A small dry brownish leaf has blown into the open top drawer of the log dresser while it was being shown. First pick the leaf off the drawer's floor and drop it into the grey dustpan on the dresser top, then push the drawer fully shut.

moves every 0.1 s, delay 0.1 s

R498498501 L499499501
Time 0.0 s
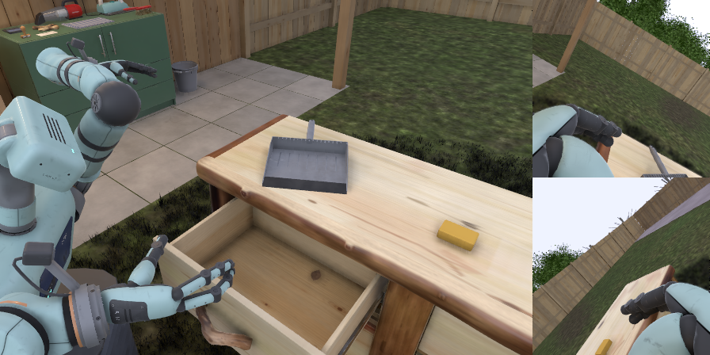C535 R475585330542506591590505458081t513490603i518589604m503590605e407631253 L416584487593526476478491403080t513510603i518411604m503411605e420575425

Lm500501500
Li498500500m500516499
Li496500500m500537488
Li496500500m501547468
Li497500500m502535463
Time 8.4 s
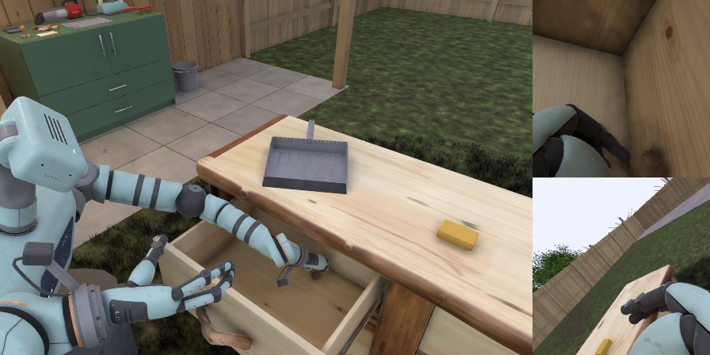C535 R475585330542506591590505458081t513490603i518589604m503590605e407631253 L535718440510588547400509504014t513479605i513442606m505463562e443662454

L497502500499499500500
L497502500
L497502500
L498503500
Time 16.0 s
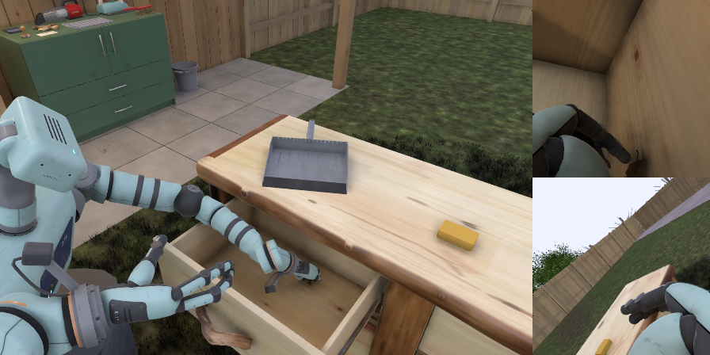C535 R475585330542506591591505458081t513490603i518589604m503590605e407631253 L529721434514589544401509514012t511478605i513442605m505463562e440666460

hold
Lt502502500
Lt502501500
Lt502501500
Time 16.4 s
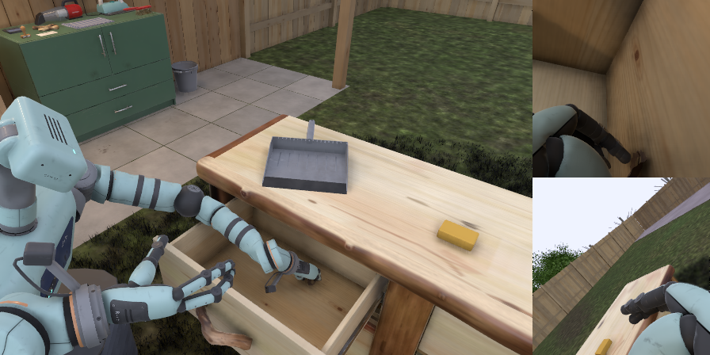C535 R475585330542506591590505458081t513490603i518589604m503590605e407631253 L529721434514589544401509514013t512479604i513442605m505463562e440666460

hold
hold
Lt501496500i500505500
Lt500496500
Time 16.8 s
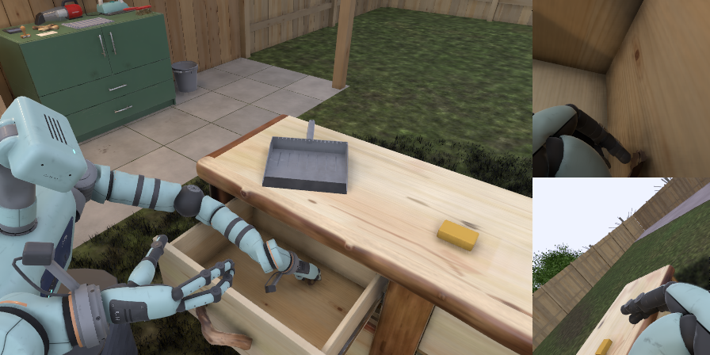C535 R475585330542506591591505458081t513490603i518589604m503590605e407631253 L529721434514589544401509514013t513479604i513442605m505463562e440666460

Lt500495500i500506500
Lt500496500i500506500
Lt500496500i500506500
Lt500496500
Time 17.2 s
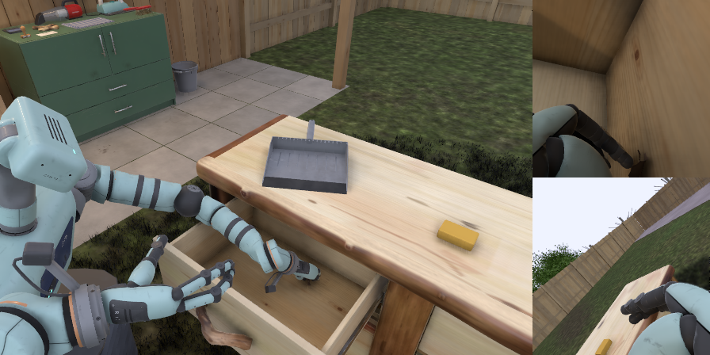C535 R475585330542506591591505458081t513490603i518589604m503590605e407631253 L529721434514589544401509514006t512475604i513449606m505463562e440666460

Lt500498500i500503499
Lt501497499i501504498m500500498
Lt501496499i501506499m500500497
Li501505499
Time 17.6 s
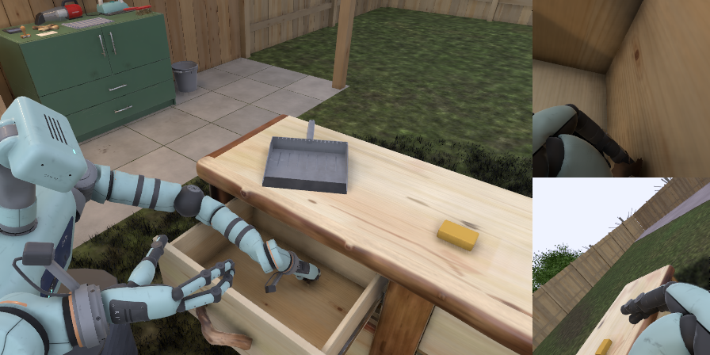C535 R475585330542506591590505458081t513490603i518589604m503590605e407631253 L529721434514589544401509514001t513472604i514453605m505463562e440666460

Lt500496499m500500497
hold
hold
hold
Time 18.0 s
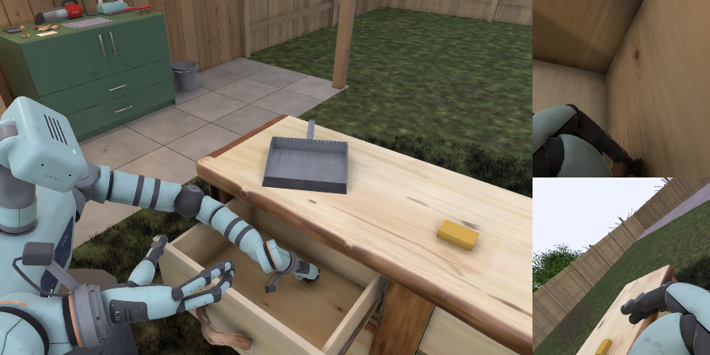C535 R475585330542506591590505458081t513490603i518589604m503590605e407631253 L529721434514589544401509514000t513472604i514455605m505463558e440666460

hold
hold
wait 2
L498494501
L498489500
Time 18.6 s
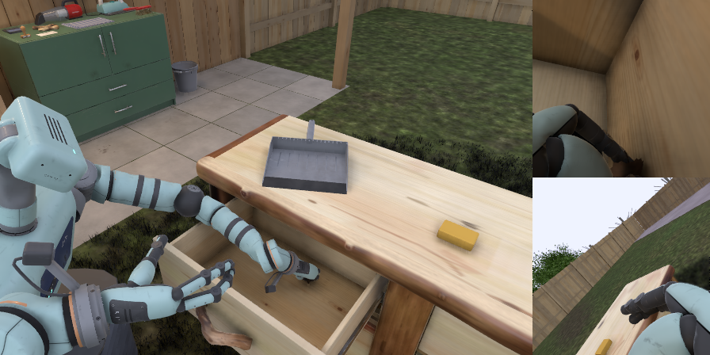C535 R475585330542506591591505458081t513490603i518589604m503590605e407631253 L529721434514589544401509514000t513471604i514455605m505463558e440666460

L497484498
L494481495
L490479489499502502500
L487479483497504504500
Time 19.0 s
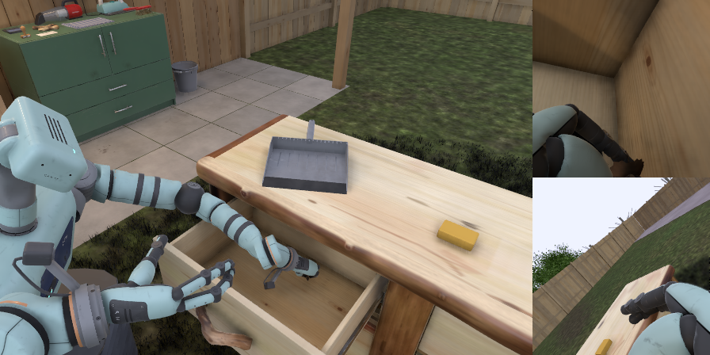C535 R475585330542506591591505458081t513490603i518589604m503590605e407631253 L528715433514589544401509514000t512471604i514455605m505463558e440665462

L482481476496506505500
L478483472496508507500
L478475472495509508500e504489501
L480464473494510509500
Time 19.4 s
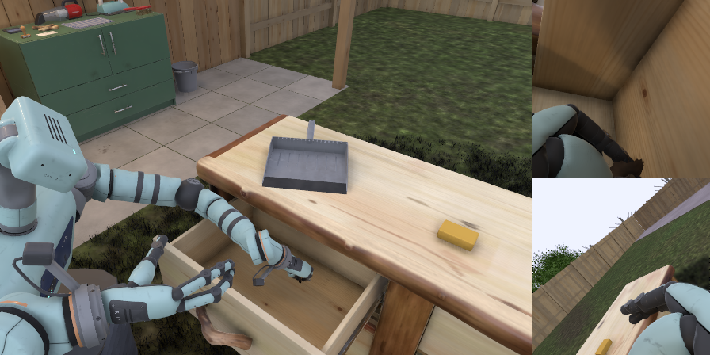C535 R475585330542506591591505458081t513490603i518589604m503590605e407631253 L521708422511592538403503523000t512471604i514455605m505463558e440663464

L484455479493511510500
L488448486493512511500
L492445492493512510500
L495444495493511510500
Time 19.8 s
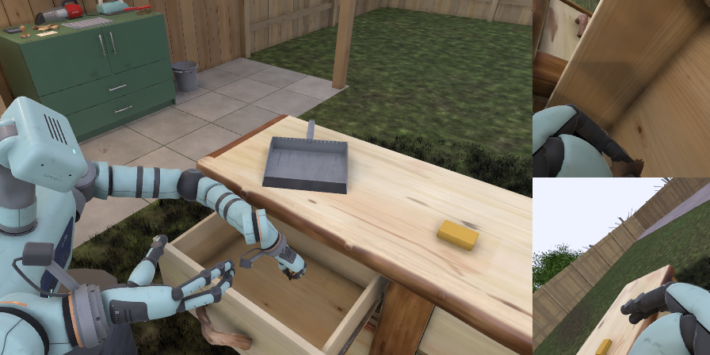C535 R475585330542506591591505458081t513490603i518589604m503590605e407631253 L514690413503596528408492539000t512471604i514455605m505463558e443654465

L498443500493509508500
L499443506493507505500
L499446515494502501500
L500449523495497496500
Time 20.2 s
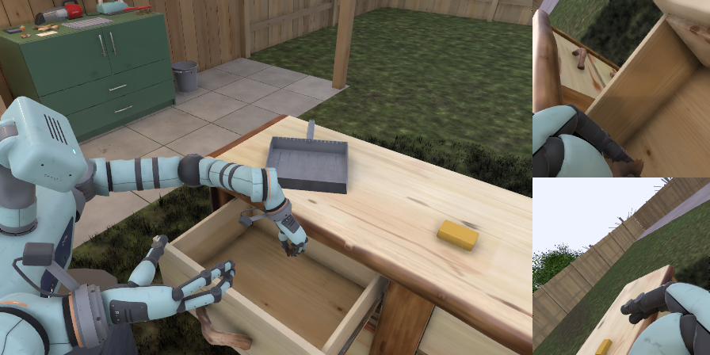C535 R475585330542506591591505458081t513490603i518589604m503590605e407631253 L513666412496598518416487553000t512471604i514455605m505463558e445642465

L501454531496493492500t502497499
L502460538497490490500
L503467544498488489500
L504472547498488488500
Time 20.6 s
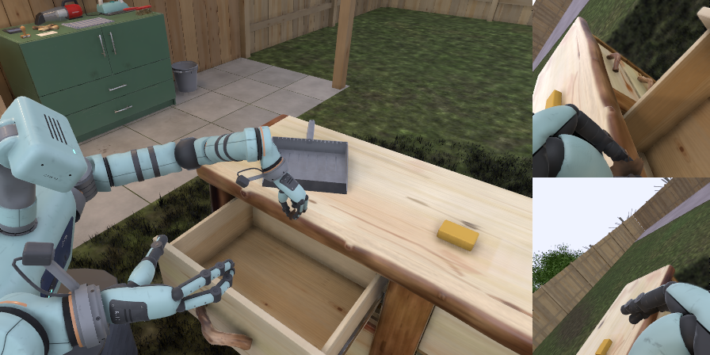C535 R475585330542506591591505458081t513490603i518589604m503590605e407631253 L514646424505599512411499545000t513471604i514455605m505463558e441633474

L505477550497488487500
L506482552497488487500
L506486553497488488500
L505490554497488488500
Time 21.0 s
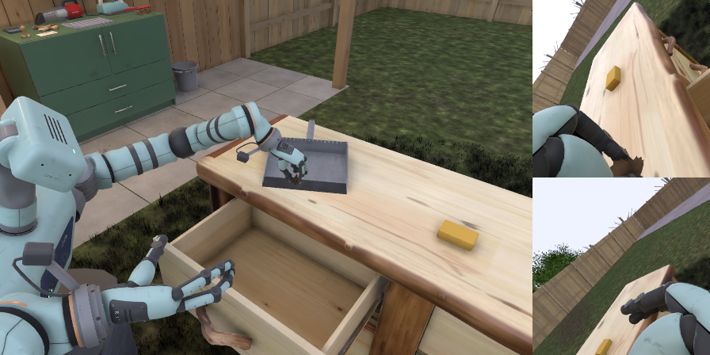C535 R475585330542506591591505458081t513490603i518589604m503590605e407631253 L517636446522597510406518528000t514471604i514455605m505463558e434633487

L505496553498488488500
L506502553498489489500
L506509552498490490500
L506516549498491490500
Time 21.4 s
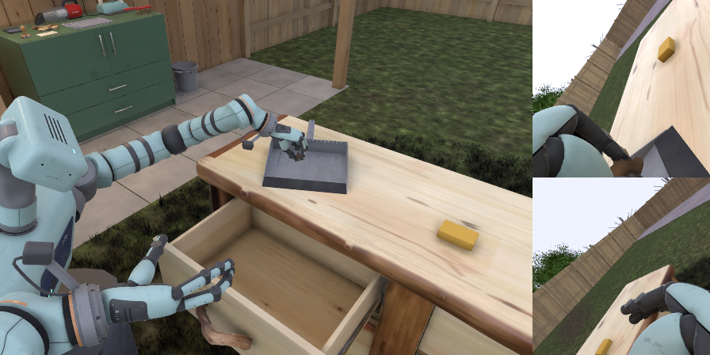C535 R475585330542506591591505458081t513490603i518589604m503590605e407631253 L520634470537592511407536510000t514471604i514455605m505463558e425637497

L505520541499493492500
L503522533499495495500
L502519524500497497500
L501514515500498498500
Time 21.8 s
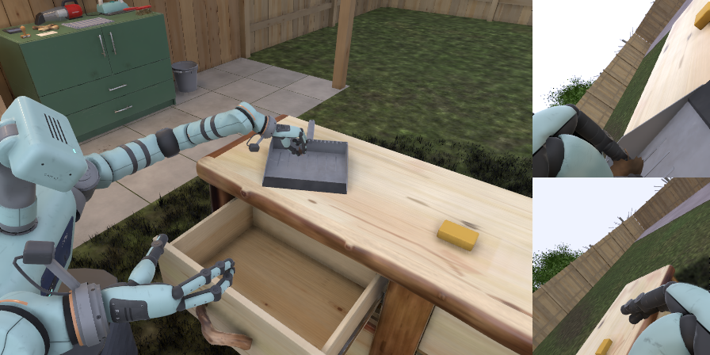C535 R475585330542506591591505458081t513490603i518589604m503590605e407631253 L523642488545588513411546499000t514471604i514455605m505463558e417643503

L500507507
Lt499497500
hold
hold
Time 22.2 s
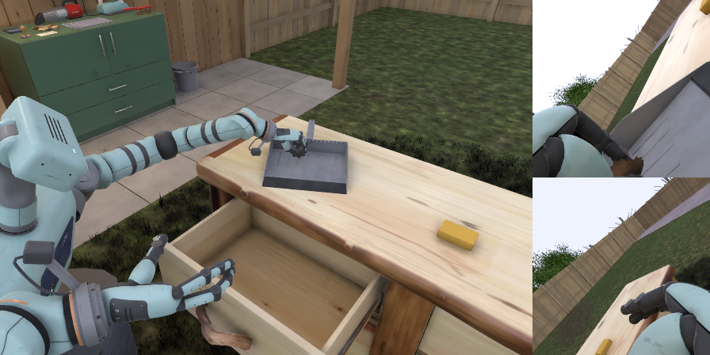C535 R475585330542506591591505458081t513490603i518589604m503590605e407631253 L524647493547587514412547497000t513471604i514455605m505463558e415646504

hold
Lt501496499i500504499
hold
L500498499
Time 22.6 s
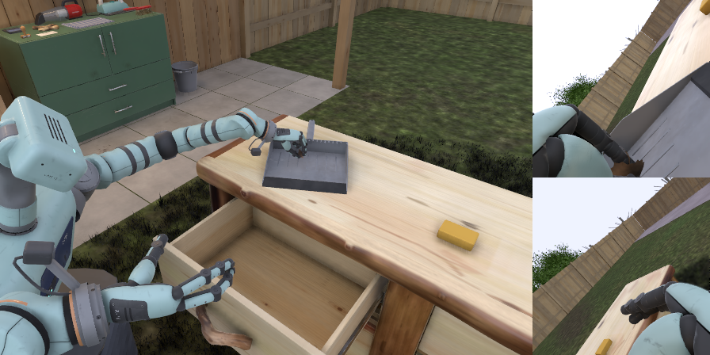C535 R475585330542506591591505458081t513490603i518589604m503590605e407631253 L524647493547587514412547498000t512471605i514455605m505463558e415645504

hold
hold
hold
L498498500t500498499i500502499
L498497500t500501500i500499500
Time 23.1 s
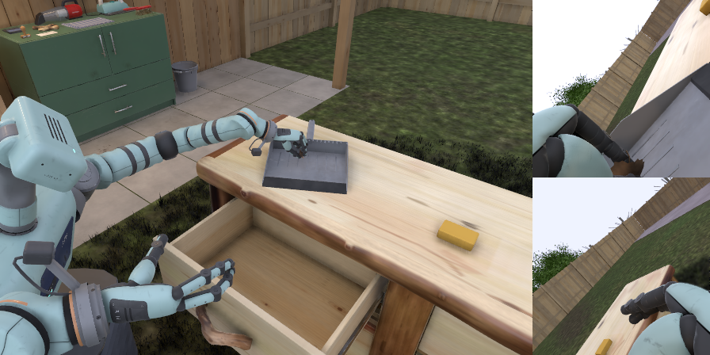C535 R475585330542506591590505458081t513490603i518589604m503590605e407631253 L524647492547587514412547498000t513471604i514455605m505463558e416645504

L499496500
L499495500t500502500i500498500
L499493500t500502500i500498500
L498491500t500503500i499497500
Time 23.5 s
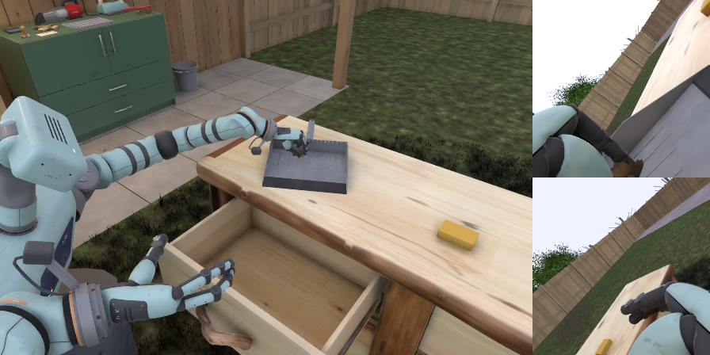C535 R475585330542506591590505458081t513490603i518589604m503590605e407631253 L524645492547587514412547498002t512473605i514453605m505463558e416645504

L498493500t500507500i499490500m500500502
Lt500505500m500501503
hold
Lm500500502
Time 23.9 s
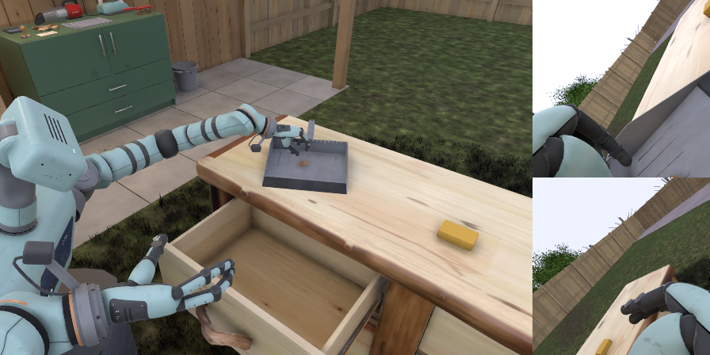C535 R475585330542506591591505458081t513490603i518589604m503590605e407631253 L524644492547587514412547498011t512479605i513445605m505464560e416644504

L499498499
L496493491t501506500i500494500m500499501
L492486481t501511500i500488500m500500501
L487485469500503504500t500515500i500484500m500500501
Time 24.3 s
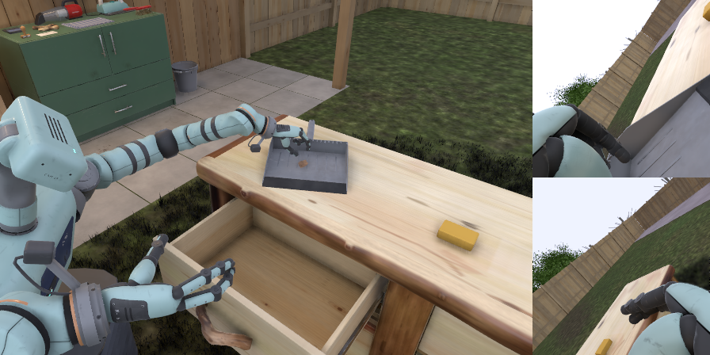C535 R475585330542506591590505458081t513490603i518589604m503590605e407631253 L523642490547587514412547497017t513482605i513440605m505463562e416644503

L484489458499505509500t500517500i500483500
L482494452498507513500t500518500i500483500
L481498450498509516500t500517498i500485498
L480501450499510516500t500511498
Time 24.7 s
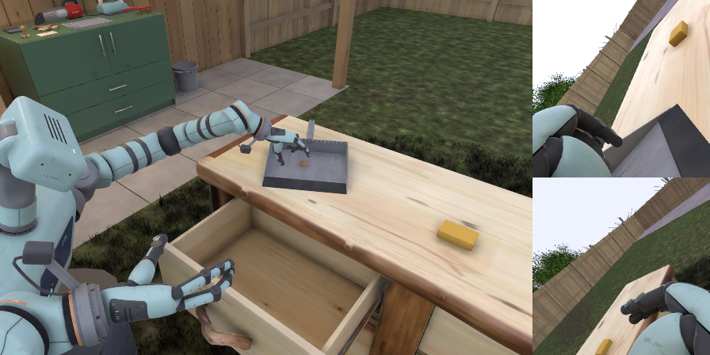C535 R475585330542506591590505458081t513490603i518589604m503590605e407631253 L516639471534593509406534504049t513503605i513418606m505464562e420640501

L479503451499511515500
L477505451500511514500
L476507453501511513500i500499500
L474509454502511510500
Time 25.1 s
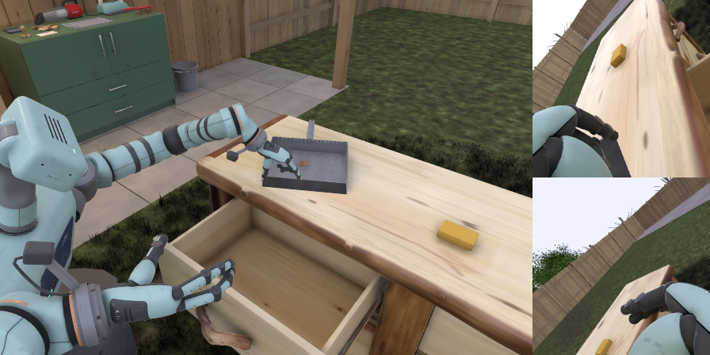C535 R475585330542506591590505458081t513490603i518589604m503590605e407631253 L506642449514599506403513520060t513510603i513411604m505464562e427636495

L472512455502510507500
L470515458503510505500
L468517460505509503500
L467518461506508501500
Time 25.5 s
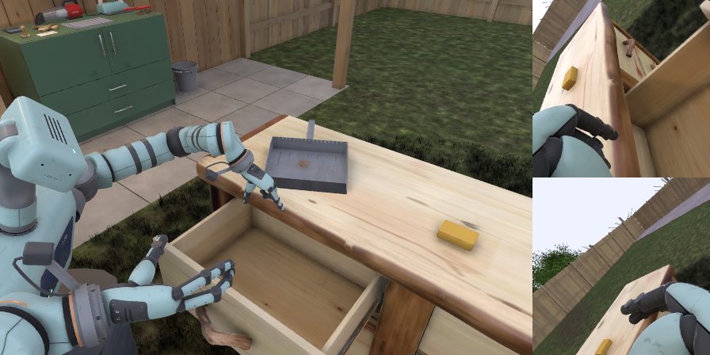C535 R475585330542506591590505458081t513490603i518589604m503590605e407631253 L494648429506599510406502535061t513511603i513411604m505464562e431635490

L466518460507507499500
L465517460508506497500
L465515459508505496500
L466513458509503494500
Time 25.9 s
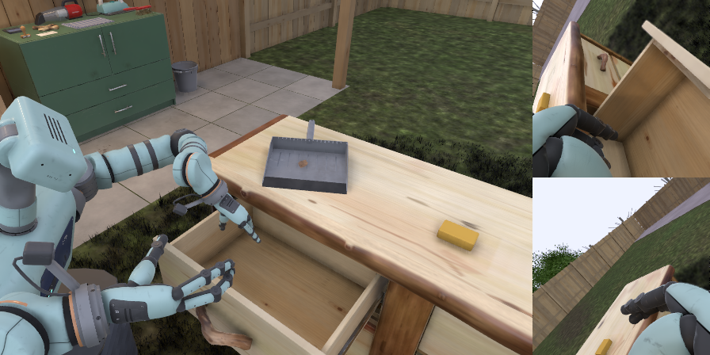C535 R475585330542506591590505458081t513490603i518589604m503590605e407631253 L479657412510597521410500544060t513511603i513411604m505464562e436634484

L466512457510502493500
L467513457509502493500
L468515458509502493500e516486445
L469523463509501493500e512491443
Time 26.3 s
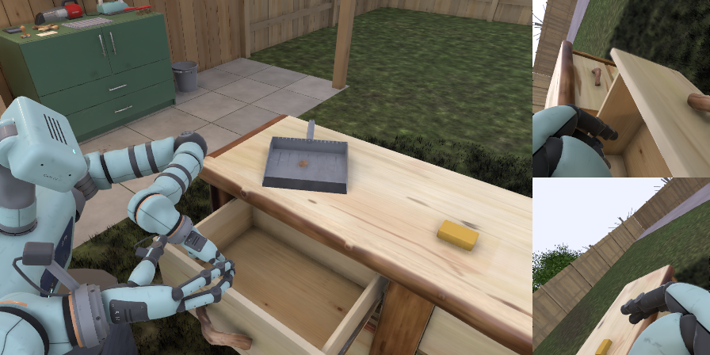C535 R475585330542506591590505458081t513490603i518589604m503590605e407631253 L466663393522591535412503547060t513511603i513411604m505464562e444626466

L473533470508500493500
L481538482506500494500
L488541494505500495500
L496535504503500497500e502526492
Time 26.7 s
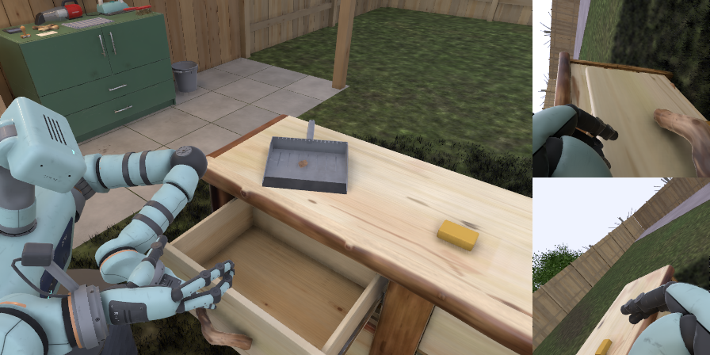C535 R475585329542506591590505458081t513490603i518589604m503590605e407631253 L456678382531583546412506548061t513511603i513411604m505464562e448623442

L502525509501500499500
L502514508
L500504504
hold
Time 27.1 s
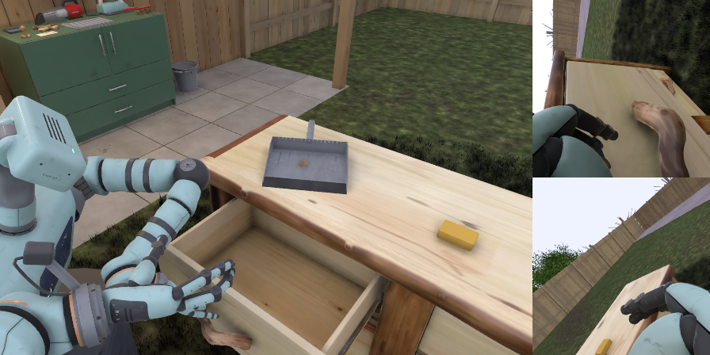C535 R475585330542506591590505458081t513490603i518589604m503590605e407631253 L457688384532582548413507548060t513511603i513411604m505464562e449632441

hold
hold
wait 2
L499498502
hold
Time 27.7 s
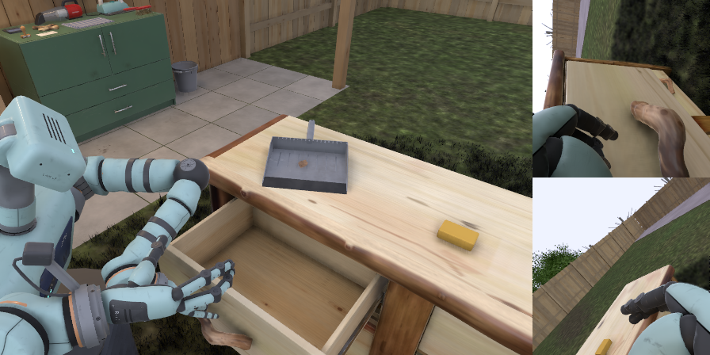C535 R475585330542506591590505458081t513490603i518589604m503590605e407631253 L457688384532582547413507548060t513511603i513411604m505464562e449632441

L499499502
L499499501
hold
L500498502
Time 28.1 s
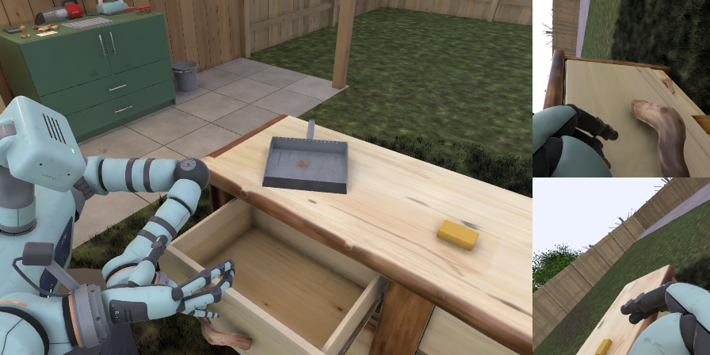C535 R475585330542506591591505458081t513490603i518589604m503590605e407631253 L457688385532582547412507548060t513511603i513411604m505464562e449632442

L504498507
L507498511
L509498513
L509498513501499500500
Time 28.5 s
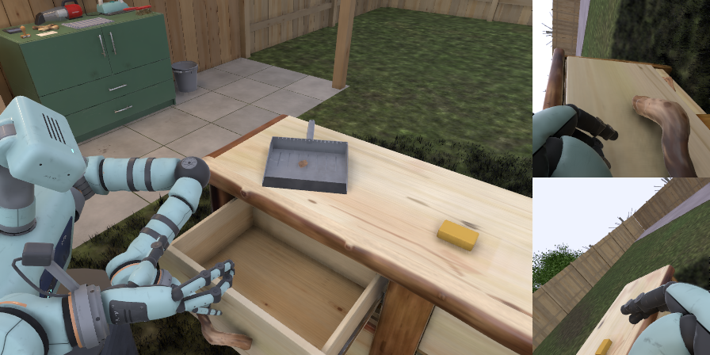C535 R475585330542506591591505458081t513490603i518589604m503590605e407631253 L459688387532582547413507548060t513511603i513411604m505464562e448633446

L509498513503498499500
L511498514504497498500
L515499518505495497500
L520502524507493496500
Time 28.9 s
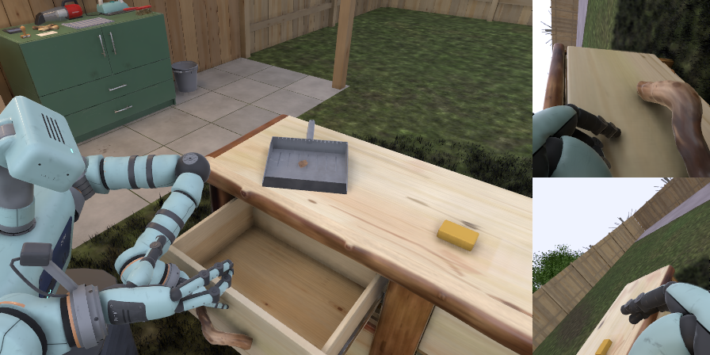C535 R474585329542506591590505458081t513490603i518589604m503590605e407631253 L463687392532580551412506547060t513511603i518411604m505464562e448633450

L526502530509491495500i493500499
L529502534510490495500e499502510
L532502536511489494500i492500499e499504510
R499498501 L533502538512488494500
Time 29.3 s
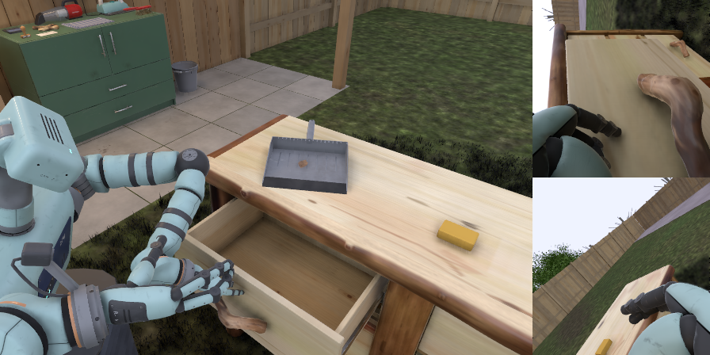C535 R475585330542506591591505458081t513490603i518589604m503590605e407630253 L472688403532571563408507540061t513511603i517411604m505464562e447632455

L533501539513488494500
L532501539513488493500i493501499
L532501538512489493500
L532501537511489493500
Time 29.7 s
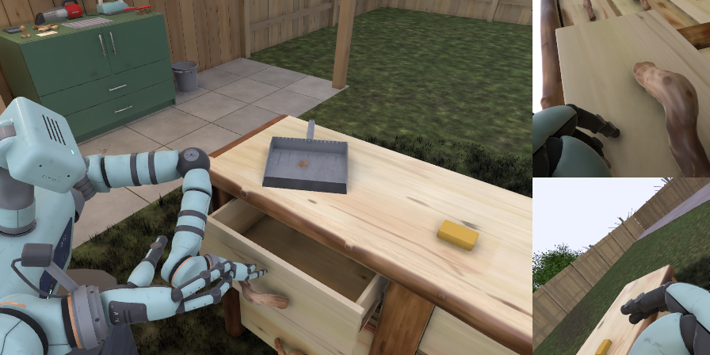C535 R475585329542506591590505458081t513490603i518589604m503590605e407630253 L486689418527555579404508527061t513511603i516410604m505464562e447633458

L530501537511489493500i492501499
L527500534510491494500i492501499
L523499530507493496500i492502499
L520499527504494497500
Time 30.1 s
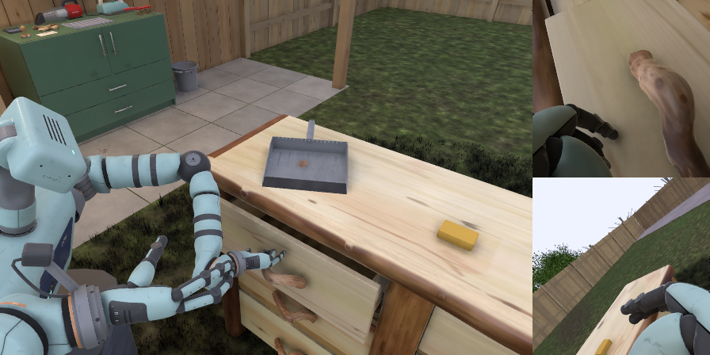C535 R475585329542506591590505458081t513490603i518589604m503590605e407630253 L498689432521539590402513517060t513511603i513412603m505464562e447637459

L517499525502496498500i495502500
L514498522i496503500
L510498518i498504501
L507498514i499505501
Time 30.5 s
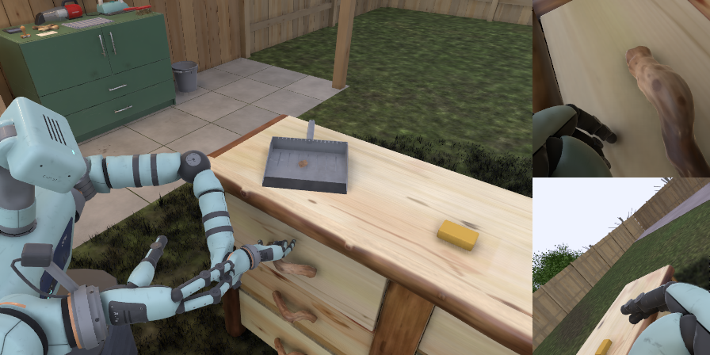C535 R475585329542506591590505458081t513490603i518589604m503590605e407630253 L505689441518534592402514514059t513511603i509413603m505464562e446637461

L504498510i500506502
Li501506502
Li501506502
L500500507i502506501
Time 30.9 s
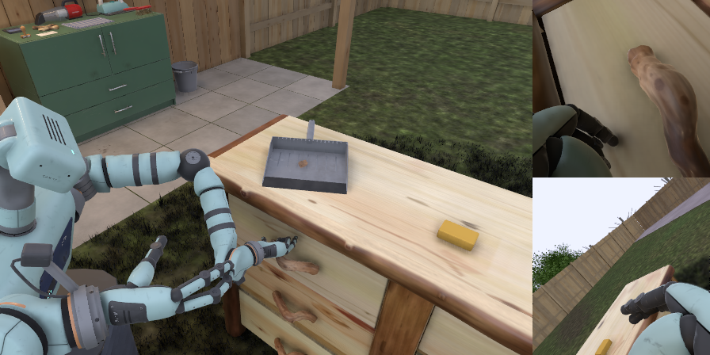C535 R475585329542506591591505458081t513490603i518589604m503590605e407631253 L507689443518534592402514514057t513511603i510417605m505464562e446637462

L500500507i502505501
L502500508i502503501
L503500509i502501501
L503500511
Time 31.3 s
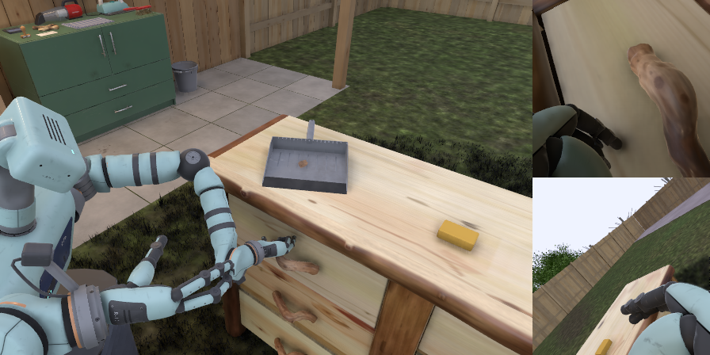C535 R475585329542506591591505458081t513490603i518589604m503590605e407630253 L507689443518534592402515514055t513511603i511423606m505464562e446637462

L504500511i502499500
L504500511i502499500
L504500511i502497499
L504500510
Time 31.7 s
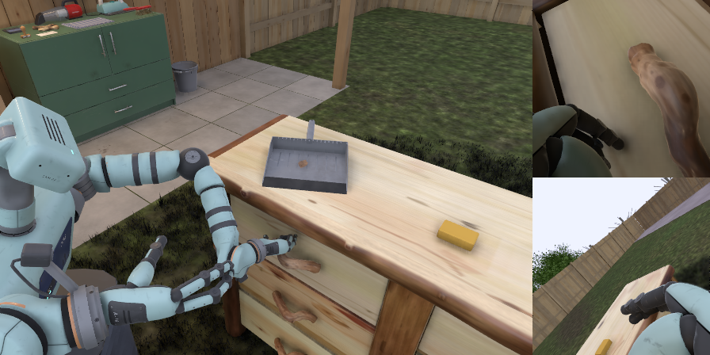C535 R475585329542506591591505458081t513490603i518589604m503590605e407630253 L509689445518534592402515514054t513511603i513424606m505464562e446637463

L503500509i502497499
L503499507i501497500
L503500509i501498501
L504500510
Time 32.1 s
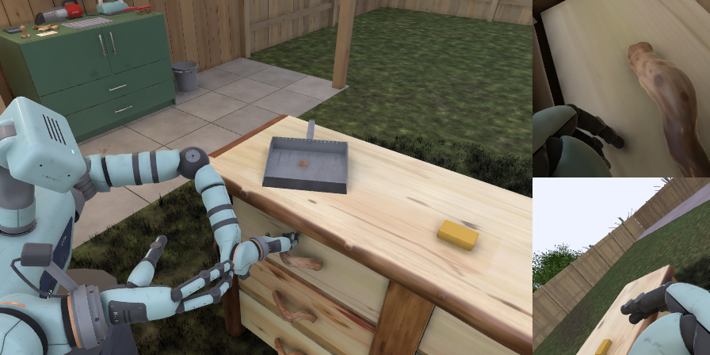C535 R475585329542506591590505458081t513490603i518589604m503590605e407631253 L510689447518534592402515514054t513511603i514425606m505464562e445636464

L505501512i500494499e500498499
L500500502500500500500e501501498
Li499490498
R499498502 Li499491498
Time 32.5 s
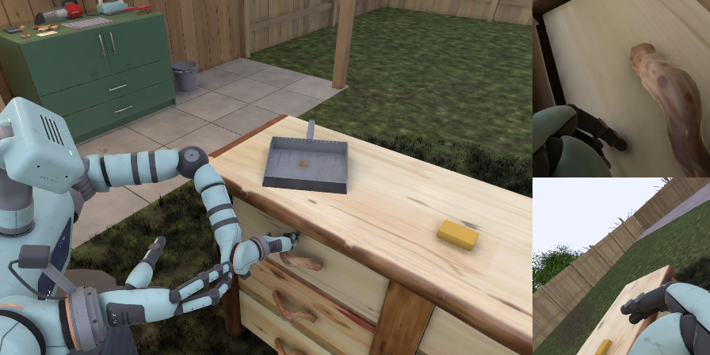C535 R475585329542506591591505458081t513490603i518589604m503590605e407630253 L511689447520534592402515516053t513511603i515426607m505464562e445636464

R498498499
L500498504i499493499
Li499492499
hold
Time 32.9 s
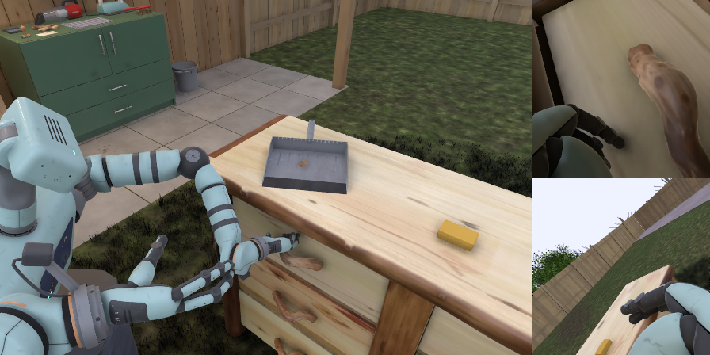C535 R475585329542506591590505458081t513490603i518589604m503590605e407631253 L511689447520534592402514515054t513511603i514424606m505464562e445636464

L496497498i499493499
L487495486i498492499
L478490474i499494499
L475483468i500494499
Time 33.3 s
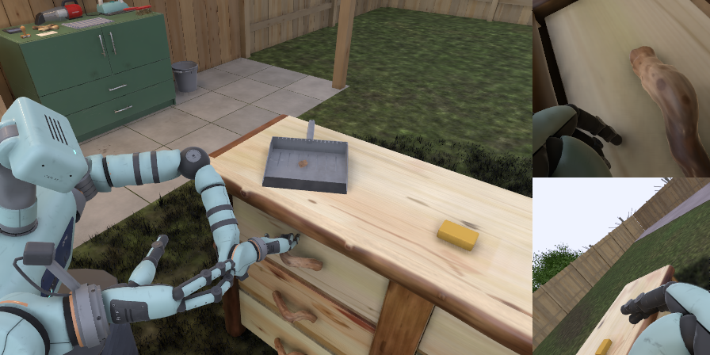C535 R475585330542506591591505458081t513490603i518589604m503590605e407631253 L508688444519534592402515515057t513511603i513418605m505464562e446637463

L477480471e503494485
L482482477i500497499
L488486485
L494493494
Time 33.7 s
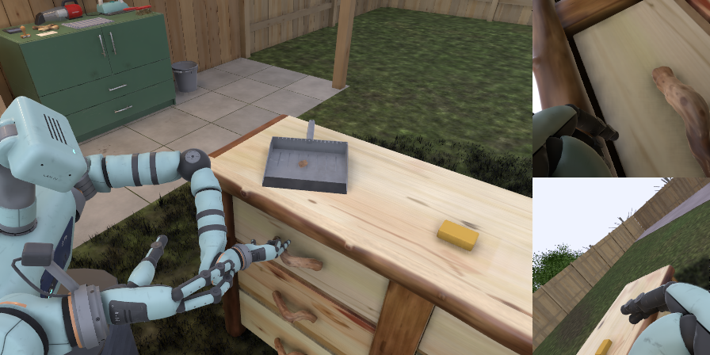C535 R475585329542506591590505458081t513490603i518589604m503590605e407631253 L499681432519534592402515515060t513511603i513412604m505464562e447634458

hold
hold
hold
hold
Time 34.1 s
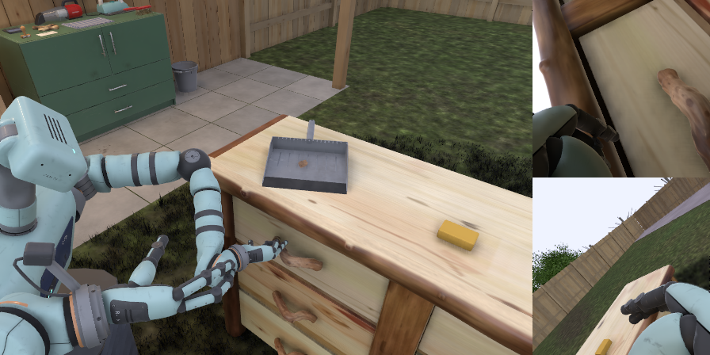C535 R475585330542506591590505458081t513490603i518589604m503590605e407631253 L498680430519534592402515515060t513511603i513413604m505464562e447633457

hold
L497498500
hold
hold
hold
